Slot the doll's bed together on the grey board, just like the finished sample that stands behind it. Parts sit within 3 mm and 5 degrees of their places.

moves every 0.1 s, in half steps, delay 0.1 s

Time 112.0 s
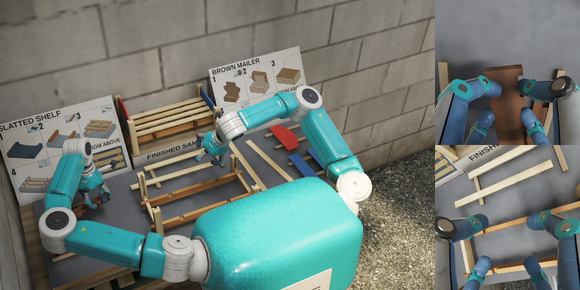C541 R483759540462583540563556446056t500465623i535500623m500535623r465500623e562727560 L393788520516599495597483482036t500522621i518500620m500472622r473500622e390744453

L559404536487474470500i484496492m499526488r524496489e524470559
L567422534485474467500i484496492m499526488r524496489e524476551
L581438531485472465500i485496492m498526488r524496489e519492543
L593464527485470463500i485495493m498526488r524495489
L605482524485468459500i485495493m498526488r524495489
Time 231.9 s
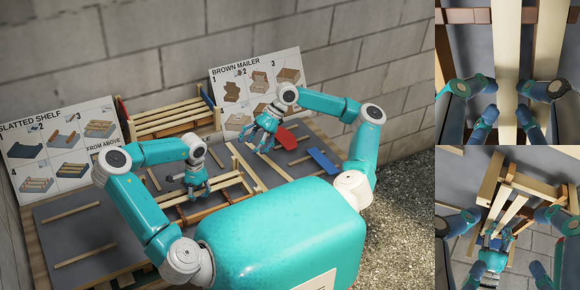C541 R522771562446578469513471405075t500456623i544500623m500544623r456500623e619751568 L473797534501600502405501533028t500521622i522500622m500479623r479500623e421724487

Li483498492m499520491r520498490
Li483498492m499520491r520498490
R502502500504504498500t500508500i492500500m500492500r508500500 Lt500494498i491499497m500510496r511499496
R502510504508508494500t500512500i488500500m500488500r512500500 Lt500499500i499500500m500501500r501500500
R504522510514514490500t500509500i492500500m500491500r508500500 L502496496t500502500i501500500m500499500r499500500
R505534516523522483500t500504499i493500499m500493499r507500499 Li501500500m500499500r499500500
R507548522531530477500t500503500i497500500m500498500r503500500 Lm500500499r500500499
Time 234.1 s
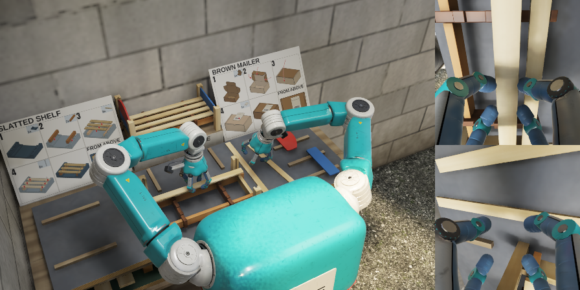C541 R525793574475592529466520408050t500469623i531500623m500532623r468500623e610746571 L473786533502600502405501533033t500523623i524500622m500477623r477500623e422719484

hold
Li498500499
L500498498
Lt500499499
R500498500500500498500 Li498500500m500502499
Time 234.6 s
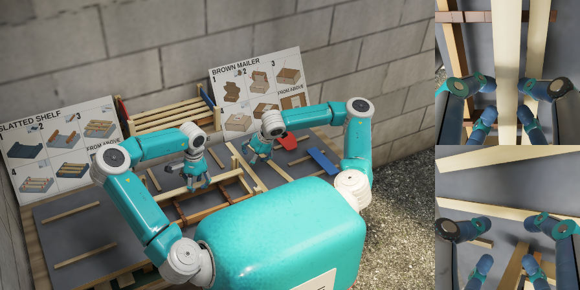C541 R525793574475592529466520408050t500469623i531500623m500532623r468500623e610746571 L473786534502600502405501533033t500523623i524500622m500477623r477500623e422719484

R496504504494500494500
R490514508486500490500
R483528515479500483500
R481538521471500477500
R479544521471498475500
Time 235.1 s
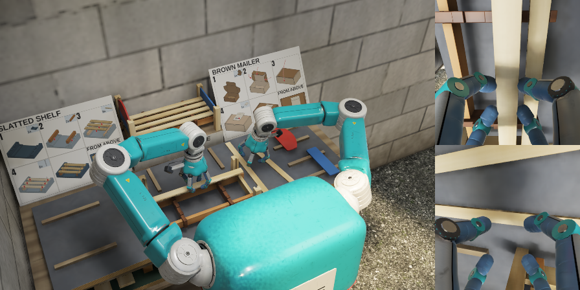C541 R522798577485597517467512406050t500469623i531500623m500532623r468500623e605748572 L473786533501600502405501533033t500523622i524500623m500477623r477500623e422719484

R481548517475498479500 Lr503500499
R488546512484500487500 Lm500503500
R496538506492500494500
R500526502498500498500 Li498500499
R500516500 Lt500498500
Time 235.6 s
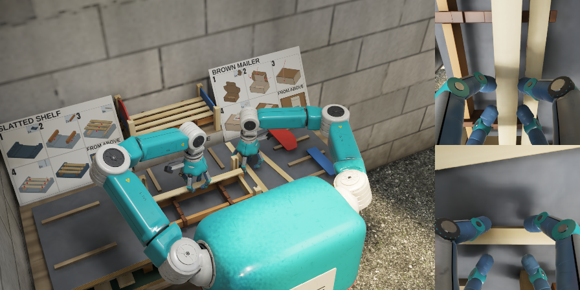C541 R519811580499600500469500405050t500469623i531500623m500532623r468500623e593755573 L473786534501600502405501533033t500523622i524500623m500477623r477500623e422719484

R500506498
hold
Lt500498499
hold
Rt500503500i496500500m500496500r504500500 Lm500503498
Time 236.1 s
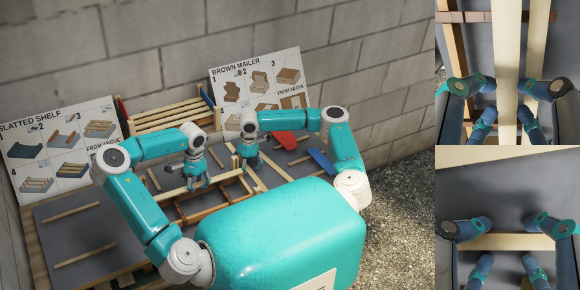C541 R519813580499600501469500405050t500469623i531500623m500532623r468500623e593756573 L473786534502600502405501533032t500522622i524500622m500477623r477500623e422719484

R502498498t500504500i495500500m500495500r505500500
R502500498t500504500i495500500r505500500 Lr503500498
Rt500504500i495500500m500495500r505500500
Rt500504500i495500500m500495500r505500500
Rt500504500i495500500m500495500r505500500
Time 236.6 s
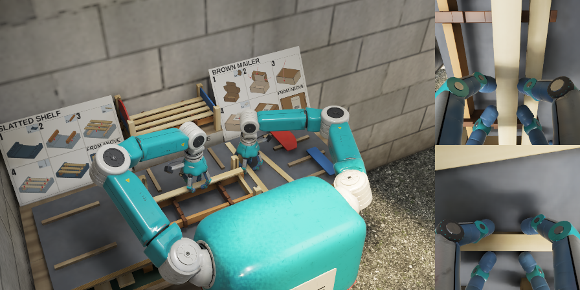C541 R519813580499600501469500405039t500474623i527500623m500526623r474500623e593756573 L473786533501600502405501533032t500522622i524500622m500477622r477500622e422719484

Rt500504500i494500500m500495500r505500500 Lr503500499
Rt500504500i494500499m500495500r505500500
Rt500504500i494500499m500495500r505500500 Lm500503500r503500500
Rt500499500i494500500m500501500r500500499
Rt500504498i494500497m500494497r506500497
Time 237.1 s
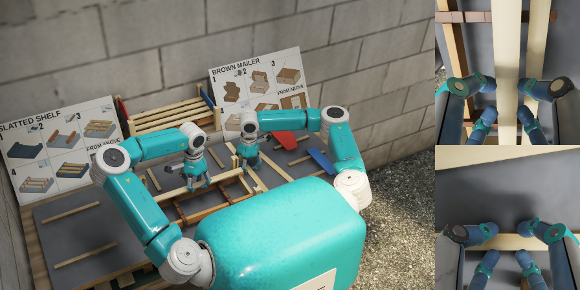C541 R519813580499600501469500405030t500478623i523500623m500521624r479500624e593756573 L473786533502600502405501533032t500522622i524500622m500477623r477500623e422719484

Rt500506498i491500497m500491496r509500496 Lt500499499m500503499
Rt500506498i492500496
Ri492500497
Ri491500496m500491496r509500496
Rt500505498i490500496m500490496r510500496
Rt500506498i488500495m500489495r512500495 Lt500498500
Rt500506497i487500494m500487494r513500494
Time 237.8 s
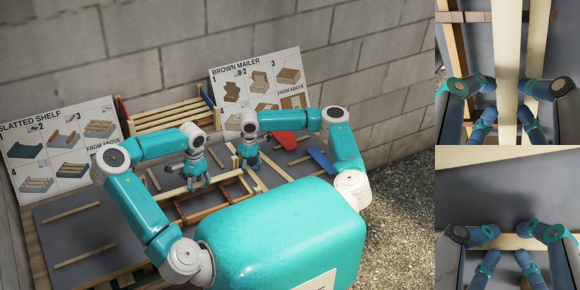C541 R519813580498600501469500405026t500480622i521500623m500520622r480500623e593756573 L473786533502600502405501533033t500523622i524500622m500477623r477500623e422719484

Rt500507497i486500494m500486494r514500494
Rt500508496i484500493m500485493r515500493
Rt500509496i483500492m500484492r517500492
Rt500510495i482500491m500482491r518500491
Rt500511495i481500491m500481491r519500491
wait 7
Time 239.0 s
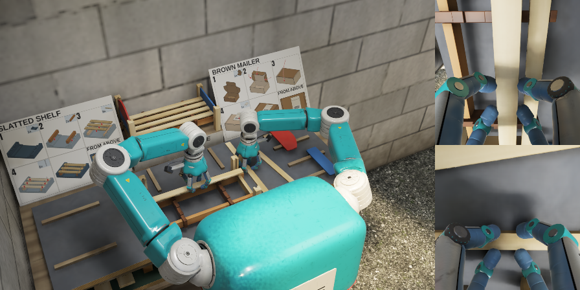C541 R519813580498600501469500405026t500481622i521500623m500520623r480500623e593756573 L473786533502600502405501533032t500523622i524500622m500477623r477500623e422719484

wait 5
Li497500500m500502498r503500498
hold
hold
R502490498 L490488490498494496500
R502478498 L477478479496488490500
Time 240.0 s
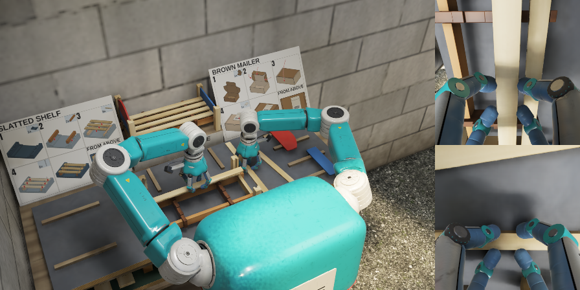C541 R519813580498600501469500405026t500481622i521500623m500520623r480500623e593756573 L473786533502600502405501533033t500523622i523500623m500477622r477500622e422719484

R500456498 L457464465493480484500t500498499m500503500r503500500
R500438498 L442452454491474478500
R500426498504500502500 L430442444489468472500i498500499e435498402
R498420496508498506500 L422436437487464468500
R498416490518494513500 L420434435485464467500
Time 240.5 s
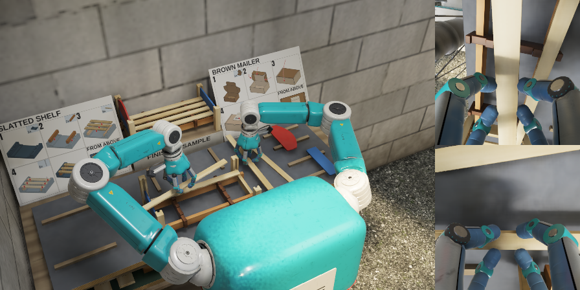C541 R519801580498600502469501405026t500481622i521500623m500520623r480500623e593750573 L460776523520598497403520512032t500523622i523500623m500477623r477500623e408719467

R497416484525492521500e530450491 L420434437485466467500i498500498
R489424474531482525500e530458491 L426440441487468470500e471512403
R481438461531472521500e520470493 L438448448489472474500
R470456449526460515500e494480496 L455460462491478482500
R460478437520450505500 L469476475492486488500
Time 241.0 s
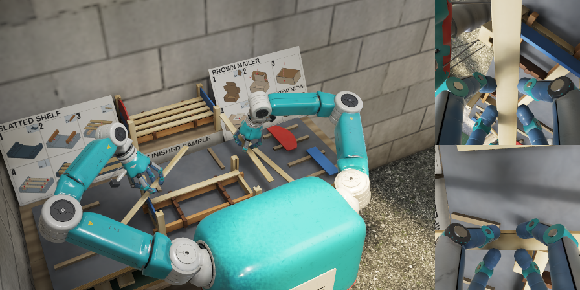C541 R516780575478595523481519404026t500481622i521500623m500520623r480500623e599739571 L441759507549587498414547480032t500522622i524500622m500477623r477500623e398722439

R450488428514442496500 L484486489496494494500i498500500
R449496422512438492500
R449498422510438490500
R449502422508438486500 Li497500500
R450508426503440482500 Lr502500499
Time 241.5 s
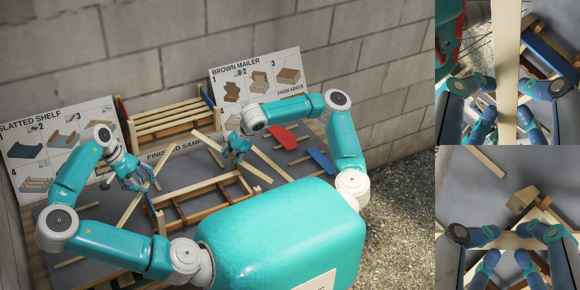C541 R503777556468592522533532411026t500481622i521500623m500520623r480500623e587738571 L437756503554584498419552473032t500522622i524500622m500477623r477500623e398723435

R452514428499442478500
R452520430495444472500 Lm500503500
R454526432493446470500
R458530439493450472500
R464532447495456474500e423510465
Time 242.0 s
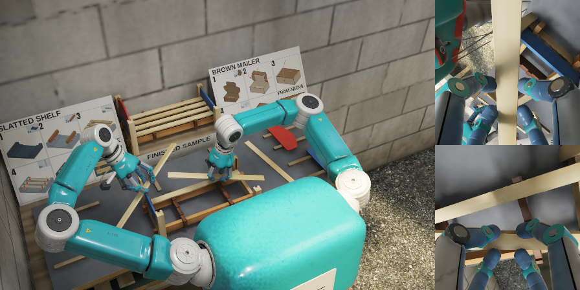C541 R490783536483598506580517442026t500481622i521500623m500520623r481500623e563739566 L437756503554584498419551473032t500522622i523500623m500477623r477500623e398723435

R471532459497466480500 Lr503500499
R481532473498478488500
R492528488498490494500 Lm500503498
R498518496 Li498500498
R500508498
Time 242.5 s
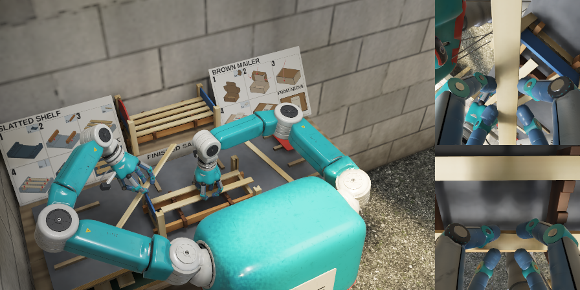C541 R484792527499600501594501466026t500481622i521500623m500520623r481500623e549743559 L437756503554584498419551473032t500522622i523500623m500477623r477500623e398723435

hold
Lm500503499
R500496498500500500500
Li498500500
Lt500499500i499500500m500504499r504500499
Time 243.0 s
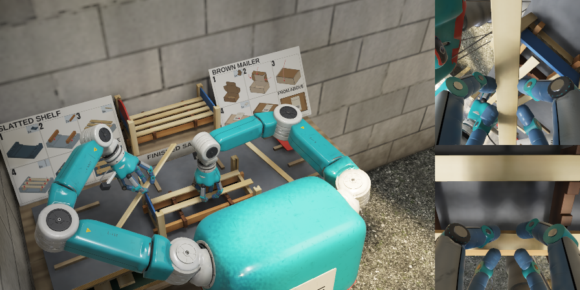C541 R484794526499600500594501466026t500481622i521500623m500520623r481500623e549744559 L437756503554584498419551473032t500522622i523500622m500477623r477500623e398723435

R498496504 Lt500495499i492500498m500510497r511500496
R494496508 Lt500490496i485500494m500517493r518500492
R490494514500498498500 Lt500488494i483500492m500519491r519500490
R483494519498498498500 Lt500489495i484500493r519500491
R481496523
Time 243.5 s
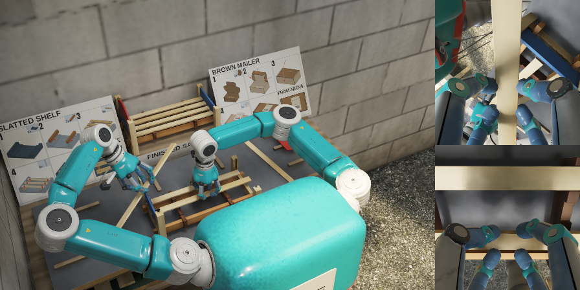C541 R482793529500600500594500467026t500481622i521500623m500520623r481500623e548744559 L437756503554584498419551473029t500521622i522500621m500479622r479500622e398723435

R483496523498500498500 Lr518500492
R487498518
R490498510
R496498504
hold
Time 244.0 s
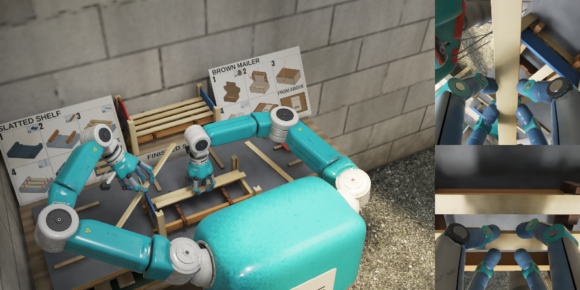C541 R478793534501600499594498467026t500481622i521500623m500520623r481500623e546745558 L437756503554584498419551473029t500521622i522500621m500479622r479500622e398723435

hold
R498498498
R494500496
R492502496
R492504496
R492504494
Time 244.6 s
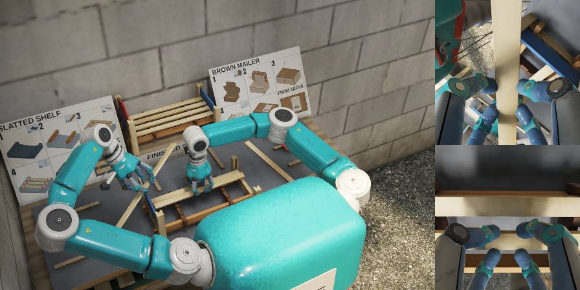C541 R477794534501600499594498467026t500481622i521500623m500520623r481500623e545745557 L437756503554584498419551473029t500521622i522500621m500479622r479500622e398723435

R492504494
R494502498500500502500
hold
hold
R502498498
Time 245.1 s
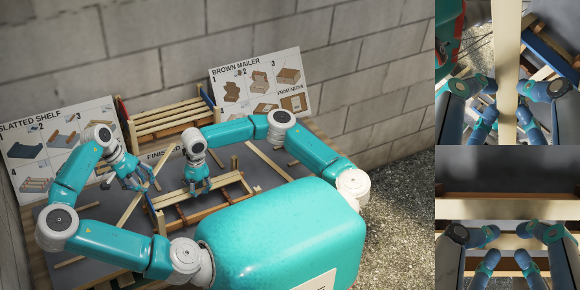C541 R475795533500600499594499467026t500481622i521500623m500520623r481500623e544746556 L437756503554584498419551473029t500521622i522500621m500479622r479500622e398723435

R502500496
R502500496
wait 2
R500498500
R500498502
R500500500
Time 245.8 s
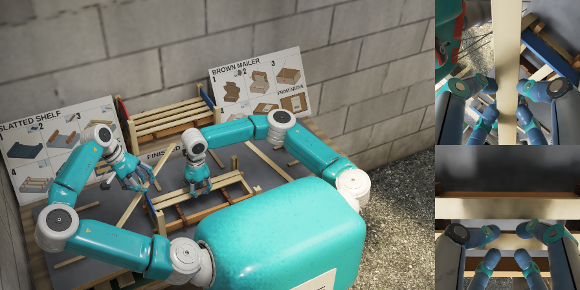C541 R475795533500600499594499467026t500481622i521500623m500520623r481500623e544746556 L437756503554584498419551473029t500521622i522500621m500479622r479500622e398723435

hold
R502498496
R502498494
R502500498
hold
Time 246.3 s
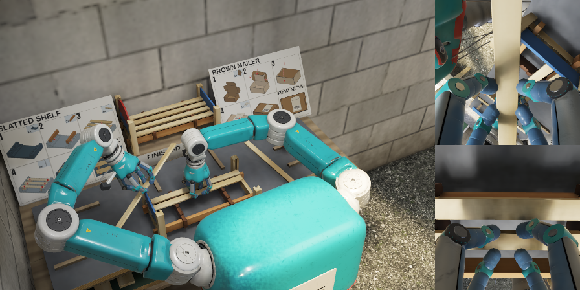C541 R475796533500600499594499467026t500481622i521500623m500520623r481500623e544746556 L437756503554584498419551473029t500521622i522500621m500479622r479500622e398723435

R500498500
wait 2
Ri481500490r519500490
Rt500508497i485500493m500485493r515500493
Rt500500499i495500497m500496497r504500497
Rt500494501i504500500m500505500r495500500
Rt500492501i506500500m500507500r492500500
Rt500492502i507500501m500508501r491500501
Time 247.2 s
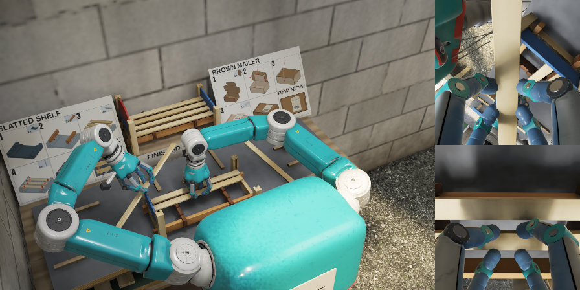C541 R475796533500600499594499467027t500480622i522500622m500520622r480500622e544747556 L437756503554584498419551473029t500521622i522500621m500479622r479500622e398723435

Rt500496501i504500501r495500501
R502498498t500499500m500502500
hold
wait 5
R500496498
R500488498 L510498502502502504500
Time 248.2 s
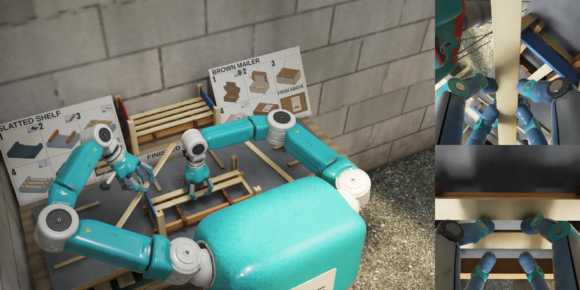C541 R475796533500600499594499467041t500473623i527500624m500527623r472500624e544747556 L437756503554584498419551473029t500521622i522500621m500479622r479500622e398723435

R502476498 L524498509504508508500
R506462500498502500500e506476500 L547498524508516514500
R512450502496506502500 L569498536509524520500
R526440511492516504500 L580504551511530526500
R541438517486526506500 L584514563513532528500
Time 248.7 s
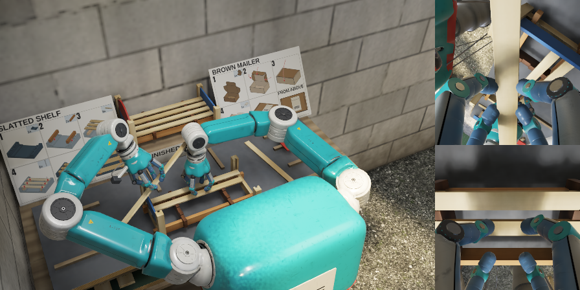C541 R476789533500600497594499465041t500473623i527500624m500527623r472500624e545742557 L446757509544589496411543484028t500521622i522500622m500479622r479500623e400719444

R559438526480538509500 L582530563513532528500t500494498i484500492m500515494
R573442531476546511500 L576546555511530526500t500495499i487500495m500510496r517500492
R581450531474552513500e616502548 L575566539511528524500t500495498i495500499m500505499r507500497
R583462533472552513500e625508540 L573582525511526522500t500493497m500505498r507500497
R581476533472552513500 L566586512509522518500t500493497i496500500m500506498r508500497e546506564
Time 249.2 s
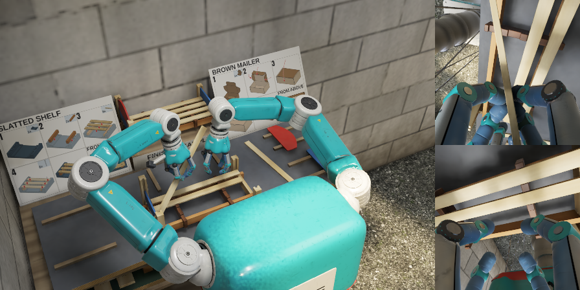C541 R492774540485597481575498433041t500473623i527500624m500527623r472500624e568740568 L466768524519598497403519514006t500512619i509500617m500493616r493500617e413715470

R581486533472552513500 L560586506509522516500t500497499i494500497m500507497r508500496
R583494531472552513500 L548574504508516514500t500509506i509500506m500490507r492500506
R581498531472552513500 L534560503506510510500t500505505i505500505m500495506r496500505
R575498529474548511500 L516542501504506504500t500503504i504500505r497500504
R567498524478542509500 L506524498t500498502i499500502m500502502r502500502
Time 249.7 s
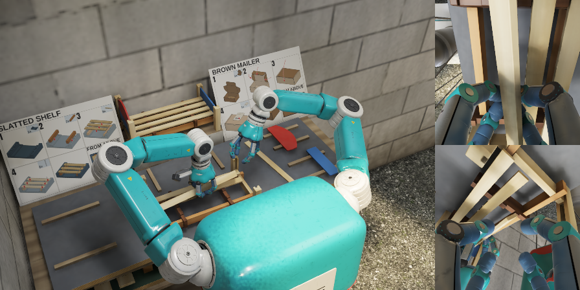C541 R514770549460586469536483408041t500473623i527500624m500527623r472500624e604747572 L480790528503600501405502531012t500514622i513500621m500489622r490500622e424718485

R540498513486526506500 L500510498500500500500t500496500i496500500m500505500r504500500
R516498505 Lt500495500i495500500m500506500r505500500
Lt500494500i495500500m500507499r506500499
Lt500495500i495500500m500506499r506500499
R500498498 Lt500495500i495500500m500506499r505500499
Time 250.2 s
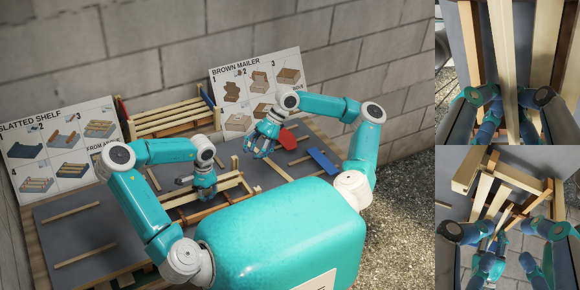C541 R523771553450581469517474405041t500473623i527500624m500527623r472500624e619749568 L481794528503600502405502532004t500509623i510500623m500492624r492500624e425720487

Lt500495499i494500499m500505499
Lt500495497i494500496m500508495r508500495
R502496498 Li494500496m500508495
R502496498 Lt500494497i492500496m500510495r510500496
L502498496r509500496
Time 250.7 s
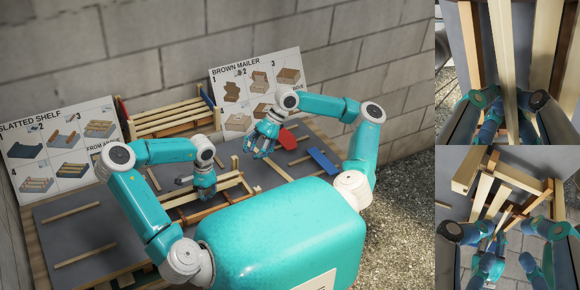C541 R523771553450581468518474405041t500473623i527500624m500527623r472500624e619749569 L481794528503600502405502532000t500507624i508500624m500494624r493500624e424720487

L502500494
L504500492t500494497m500509495
L504500490m500508495
L504502488i493500496r508500495
L504504488t500490494i486500492m500515491r515500491
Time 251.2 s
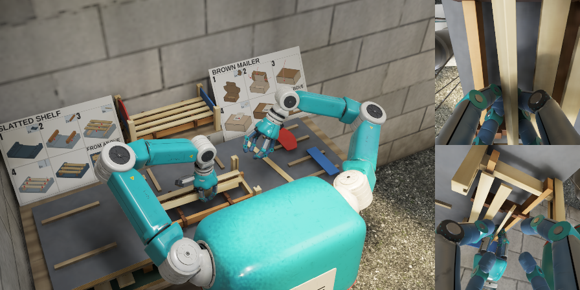C541 R523770553450581468518474405041t500473623i527500624m500527623r472500624e619749569 L482794527503600502405502532000t500507624i507500624m500494624r493500625e425720487

L504504492t500485490i479500486m500522485r522500485
L504504494t500484490i478500485m500524484r524500484
L502504496m500523485
L502502496i479500486r523500485
hold
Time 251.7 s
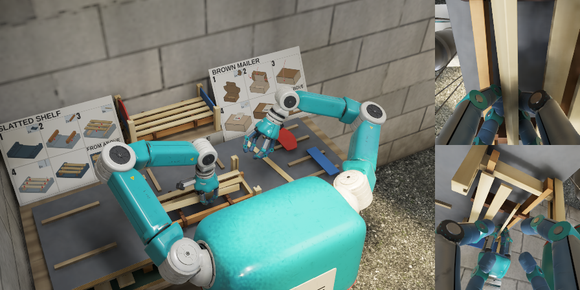C541 R523770553450581468518474405041t500473623i527500624m500527623r472500624e619749569 L482796525503600502405502532000t500506623i506500623m500495624r495500624e425720487

hold
hold
Lt500488492i483500488m500518487r519500487
L500498498t500503498i500500496m500501496r501500496
L500500498t500520500i519500500m500480499r480500499
L500500500t500523500i526500500m500473499r473500499
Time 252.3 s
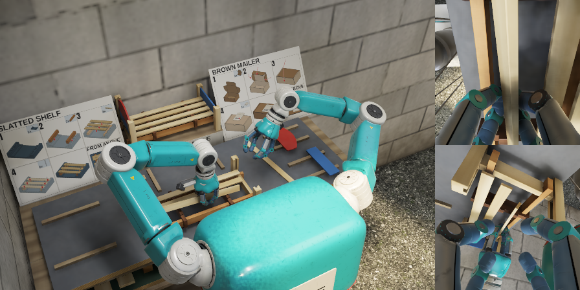C541 R523770553450581468518474405041t500473623i527500624m500527623r472500624e619749569 L483796525503600502405502532000t500507623i507500623m500494624r494500624e425720487

Lt500522501m500476501
L500498500t500512500
L500496502
Lm500497500
L500496502
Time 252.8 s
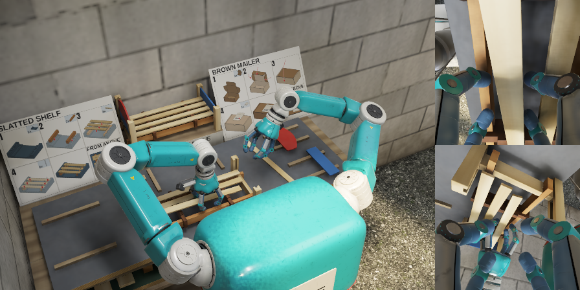C541 R523770553450581468518474405041t500473623i527500624m500527623r472500624e619749569 L482797525503600502405502532049t500532623i531500623m500469623r469500623e425720487

L498496502
L498494502
hold
L500494502
L500494502
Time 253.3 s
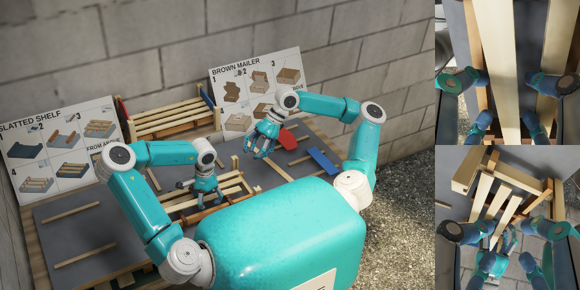C541 R523770553450581468518474405041t500473623i527500624m500527623r472500624e619749569 L482796526503600502405502532052t500533623i533500623m500467623r467500623e424720487

L500492502
L498492502
L498492502
hold
L500494500
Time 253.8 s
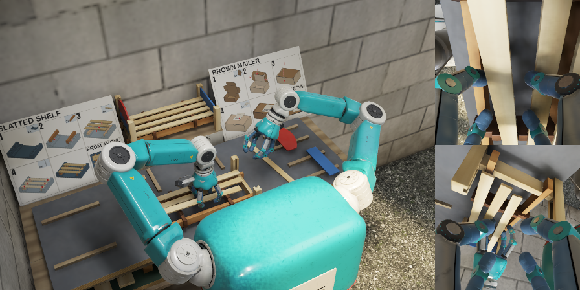C541 R523770553450581468518474405041t500473623i527500624m500527623r472500624e619749569 L481795527503600502405502532052t500533623i533500623m500467623r467500623e424720487

L500494500
hold
hold
L500498500
hold
hold
